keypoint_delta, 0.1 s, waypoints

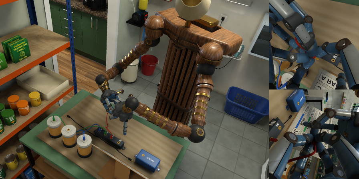R -2 1111 1051, 47 30 -83, -51 -67 -54, 12, tips 0 -17 179, 16 0 180, 1 15 181, -16 0 182. L 9 1127 1036, -25 87 43, 87 0 50, 7, tips 0 14 162, 116 0 177, -1 -13 162, -123 0 175. Base. Camera 1364, 7 65 76, 99 -11 0

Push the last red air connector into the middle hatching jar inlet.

R501500499494492494507508507t500513493i478500488m499478488r521500485 L499499501494501496506501503t500493495i500500500m501511492r495500496 B500501500
